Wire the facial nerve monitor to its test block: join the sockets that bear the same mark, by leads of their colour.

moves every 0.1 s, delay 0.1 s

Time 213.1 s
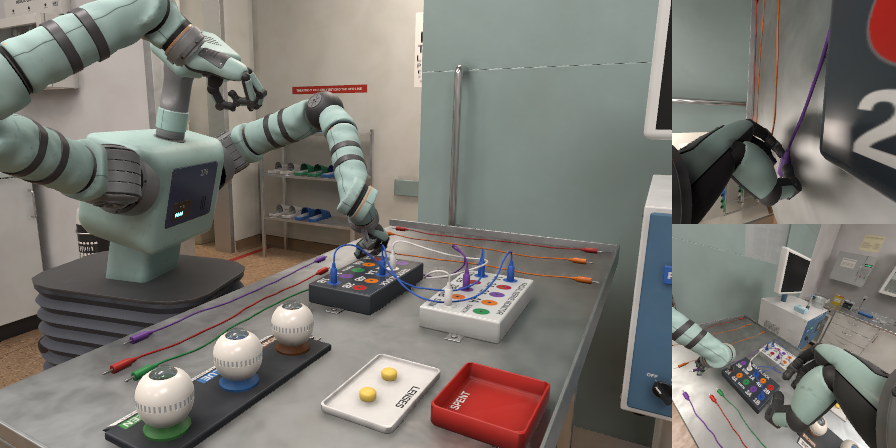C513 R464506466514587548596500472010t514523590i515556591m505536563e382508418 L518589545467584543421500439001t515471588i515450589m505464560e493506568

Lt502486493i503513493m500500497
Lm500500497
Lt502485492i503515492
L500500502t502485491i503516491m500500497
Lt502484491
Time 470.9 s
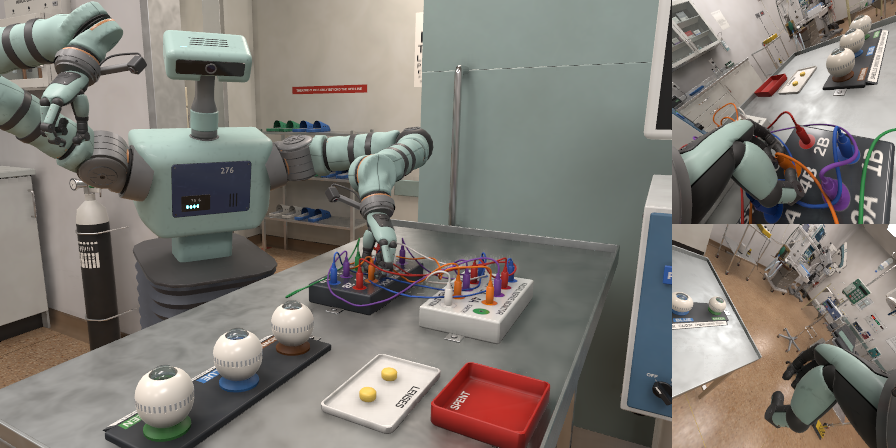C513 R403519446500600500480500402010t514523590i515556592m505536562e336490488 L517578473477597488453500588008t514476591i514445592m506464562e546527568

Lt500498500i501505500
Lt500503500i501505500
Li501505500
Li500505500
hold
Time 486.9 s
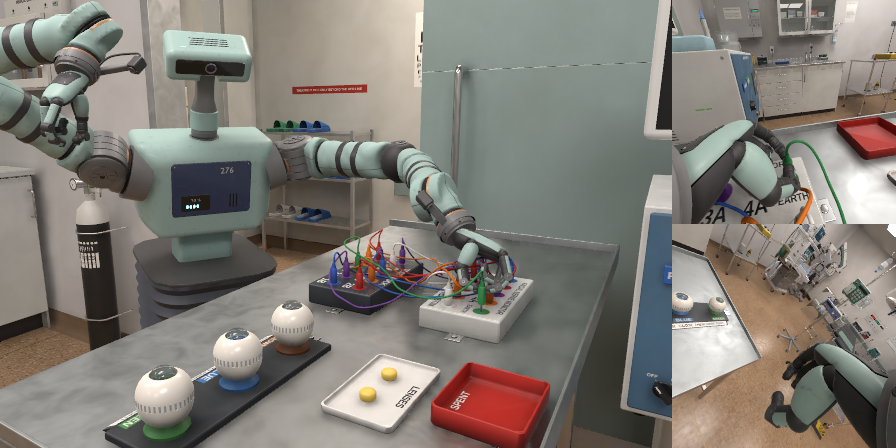C513 R402519446500600500480500402010t514523590i515556592m505536562e335490488 L557574437479575437406502534001t514472591i516453593m506462552e536534547

L500500502t502487493i502512492m500500501
Lt502485492i502514491
Lt502483491i503515490
L499500501t503478486i505520485
L498501501t504474481i506523479
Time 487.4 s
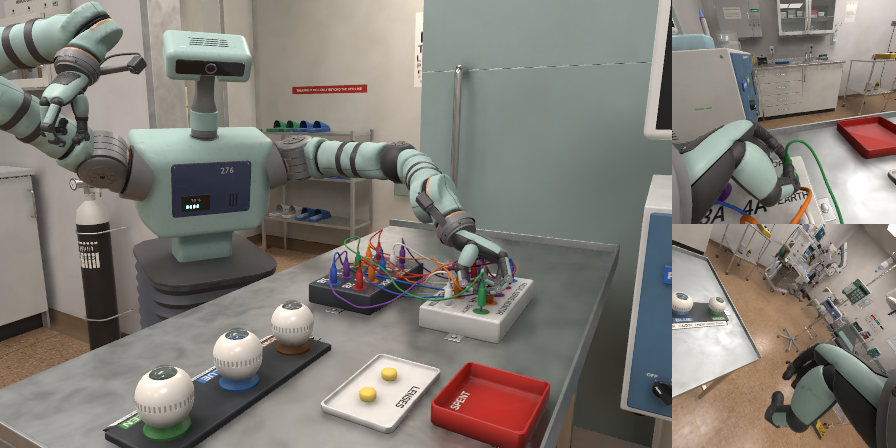C513 R402519446500600500480500402010t514523590i515556592m505536562e336490488 L557574437479575437406503534001t514472591i515453593m506462553e536534547

L498502501i506524479
hold
hold
hold
L498501501t505473480
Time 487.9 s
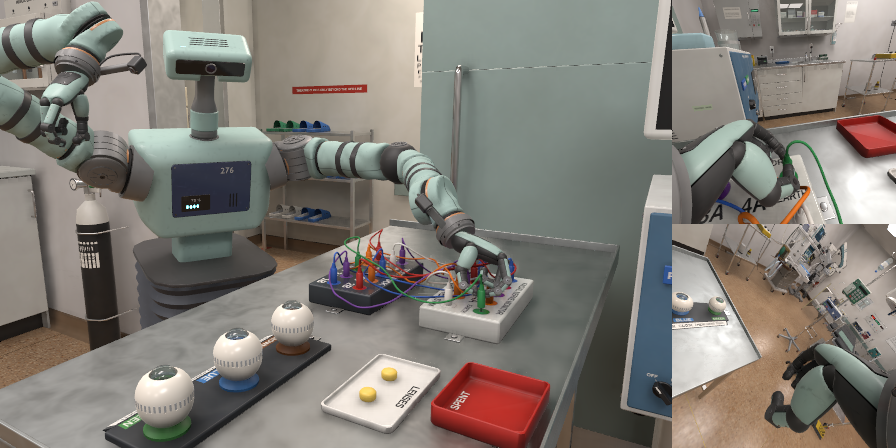C513 R402519446500600500480500402010t514523590i515556592m505536562e336490488 L556574437479575437406503534001t514471591i516453593m506462553e536534547

L498503500
L498504500
L498505501
L499506501
L499507501
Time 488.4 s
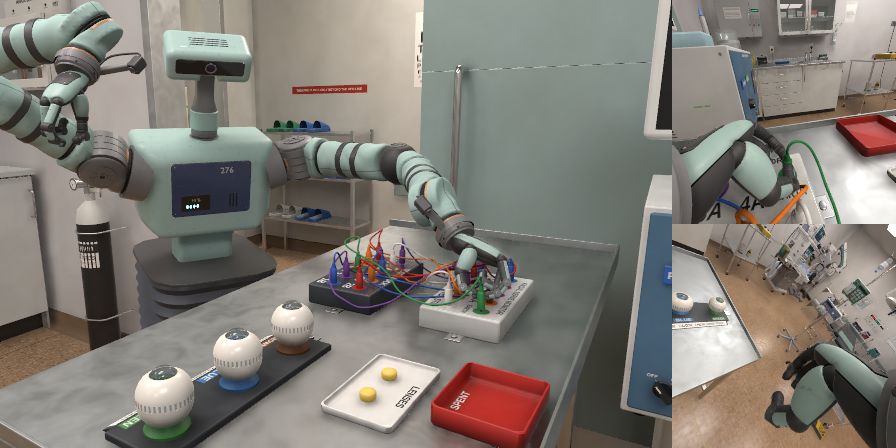C513 R402519447500600500480500402010t514523590i515556592m505536562e336490488 L556576437479575437406503534001t514471591i516452593m506462553e536535547

L499506501
L498506501i506525477
hold
hold
L498504500i506525478
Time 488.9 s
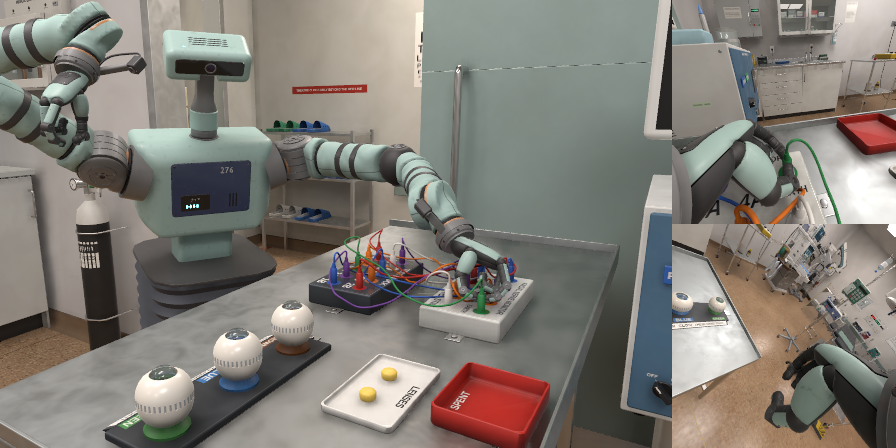C513 R402519447500600500480500402010t514523590i515556592m505536562e336490487 L556576437479575437406503534001t514471591i516452593m506462553e536536547

L498501500t503480487i504520484m500500502
Lt501493496i501506494m500500505
L498500501t500504500i499495498m500502507
L499496504t500505500i499493498m500501507
L501489507t500506501i499494500m499500507
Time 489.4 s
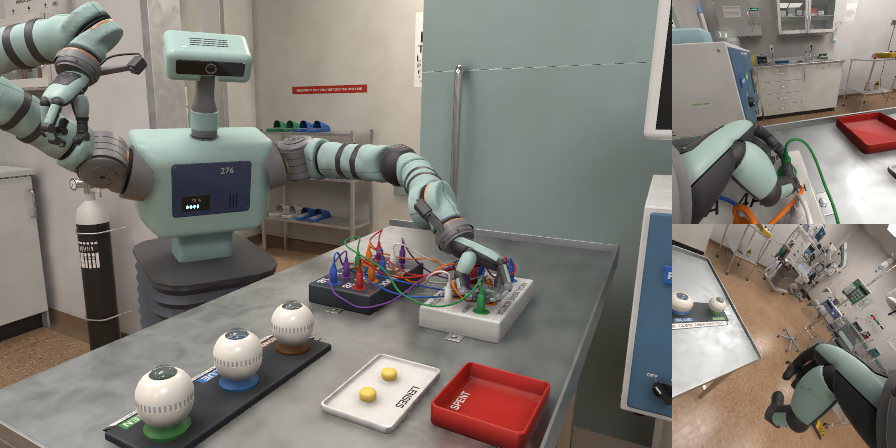C513 R403519446500600500480500402010t514523590i515556592m505536562e336490488 L556576438479575438406502534004t514473590i515448591m506464560e536535547

L503480512
L504472516t500503500i500498500
L504463517t500501500i500499500
L504457518501501500500
L503456522504503499500m500500499e505475516
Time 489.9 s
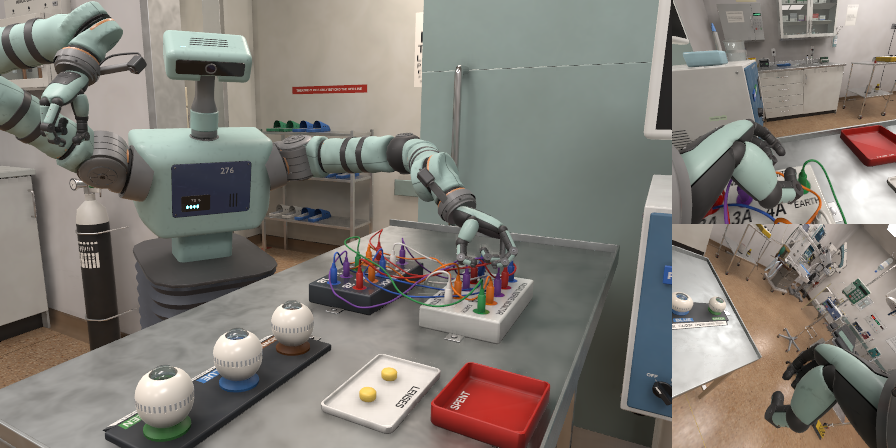C513 R402519447500600500480500402010t514523590i515556592m505536562e335490488 L558560445479575438406503534010t514477591i515444591m505463564e541527555

L503458529506506498500m500500498
L503462536508509497500
L503466540510511496500
L503472544511512495500
L503477546512513495500
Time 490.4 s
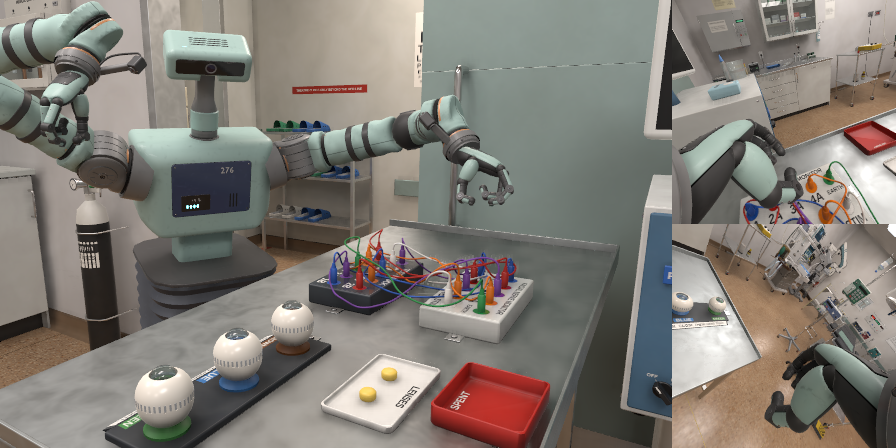C513 R403519446500600500480500402010t514523590i515556592m505536562e335490488 L560542465476585454413503550010t514477591i515444591m505463562e545516571

L502481547512513494500
L502483547511513493500
L503485547511513493500
L502486546511513492500
L502487547510513492500
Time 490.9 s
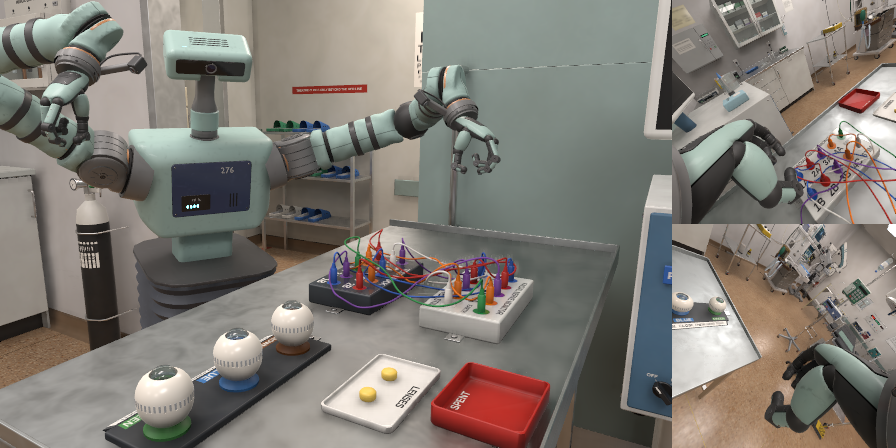C513 R403519446500600500480500402010t514523590i515556592m505536562e336490488 L562533491481596478428502569010t514477591i515444591m505463562e547511589

L502488547510513492500
L502489547510513491500
L502489546509512490500
L501490540507511491500
L501492533506509493500
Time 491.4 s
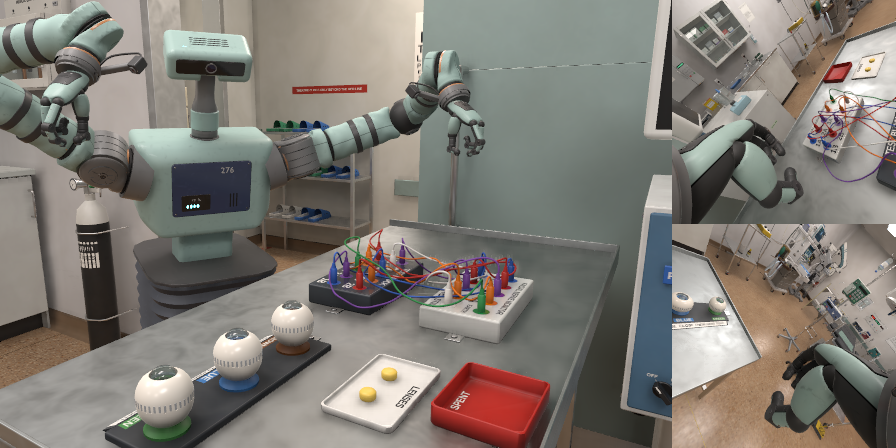C513 R403519447500600500480500402010t514523590i515556592m505536562e336490487 L564528516495600495446501584010t514477591i515444591m505463562e545510607

L501494524505507495500
L500496516503505497500
L499498508
L499499503
hold
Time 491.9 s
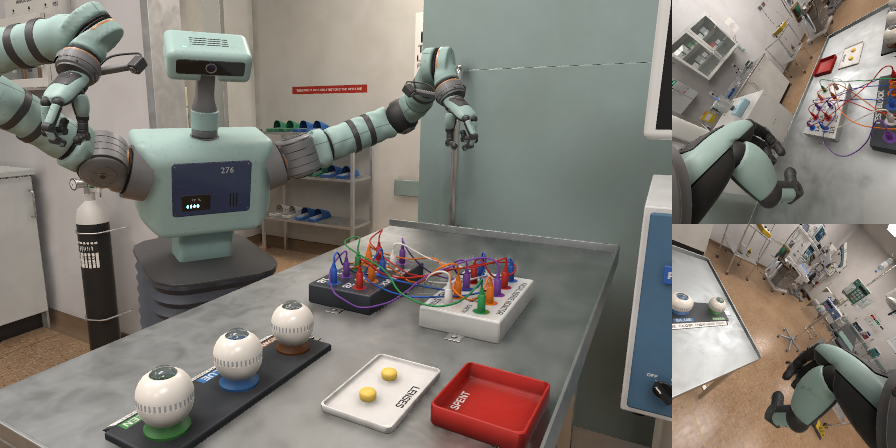C513 R403519446500600500480500402010t514523590i515556592m505536562e336490487 L565527524500600500452500588010t514477591i515444591m505463562e543510612

hold
hold
hold
hold
L498498500
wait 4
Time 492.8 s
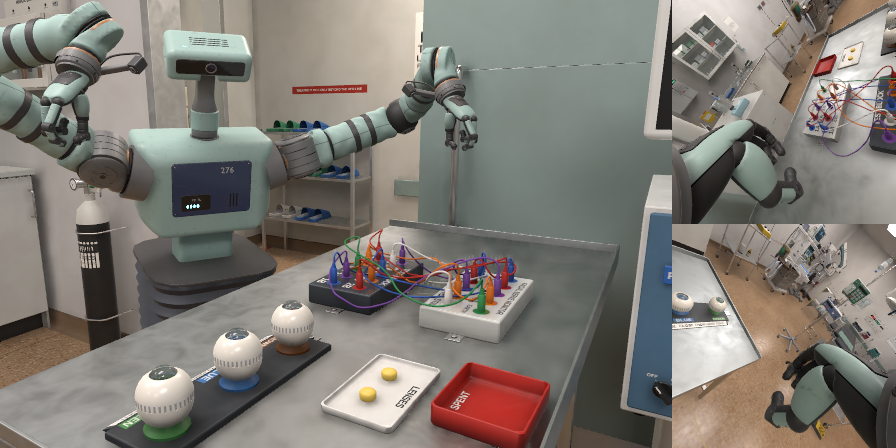C513 R403519446500600500480500402010t514523590i515556592m505536562e336490487 L564527523500600500452500588010t514477591i515444591m505463562e544510612

hold
hold
hold
hold
hold
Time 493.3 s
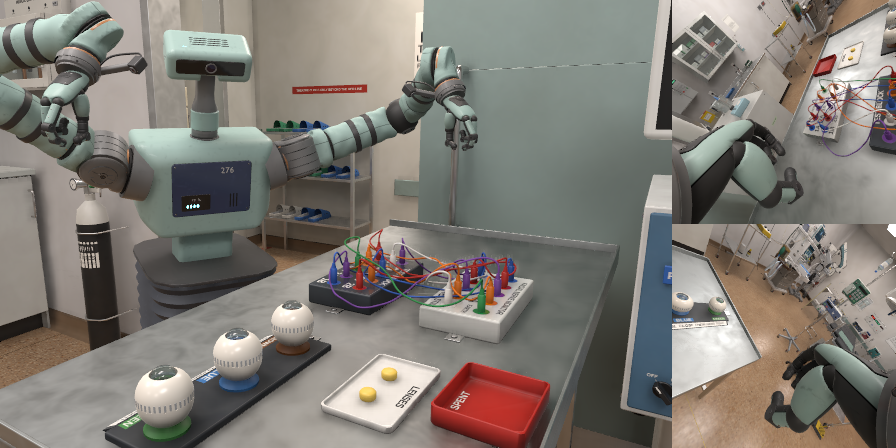C513 R403519446500600500480500402010t514523590i515556592m505536562e336490487 L564527523500600500452500588010t514477591i515444591m505463562e544510612

done
